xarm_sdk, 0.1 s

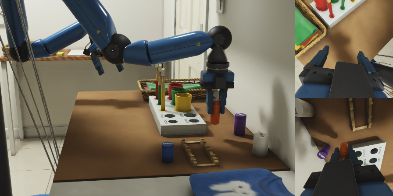R 437 -603 96, 0 0 -100, -85 53 0, 29. L 377 -58 141, 8 -57 -82, -99 -15 1, 94. Base. Camera -384 -1379 447, 56 78 -27, 81 -58 0
right.set_servo_cartesian([437.5, -603.4, 95.9, -179.8, 0.2, -121.7])
right.set_gripper_position(265)
left.set_servo_cartesian([376.8, -58.3, 140.6, 179.6, -34.8, -81.0])
left.set_gripper_position(848)
base.move(0.0, 0.0, 0.0)

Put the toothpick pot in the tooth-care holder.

right.set_servo_cartesian([427.8, -591.6, 100.5, -179.8, 0.2, -114.2])
right.set_gripper_position(223)
left.set_servo_cartesian([376.7, -58.1, 140.7, 179.6, -34.9, -81.0])
base.move(-0.2, -0.1, 0.0)
